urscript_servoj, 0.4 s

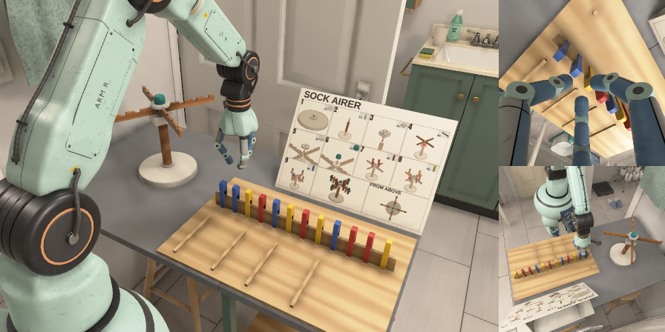R joints 25 30 100 4 46 67, 460 -210 983, 0 1 -100, -7 -100 -1, 23, tips 0 -21 146, 16 10 146, -16 9 146. Torso joints 315. Base. Camera -402 -337 1540, 83 10 -55, 12 -99 0
servoj([0.4307, 0.5274, 1.7475, 0.0618, 0.7986, 1.1727])
rq_move(214)
set_thumb([0.000, -0.021, 0.146])
set_index([0.016, 0.010, 0.146])
set_middle([-0.016, 0.009, 0.146])
set_torso([0.315])
set_base([0.000, 0.000, 0.0000])

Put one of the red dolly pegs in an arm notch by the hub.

servoj([0.5756, 0.5854, 1.7942, 0.0718, 0.6997, 0.8443])
rq_move(206)
set_thumb([0.000, -0.022, 0.147])
set_index([0.019, 0.011, 0.147])
set_middle([-0.019, 0.010, 0.147])
set_base([0.000, 0.000, -0.0005])
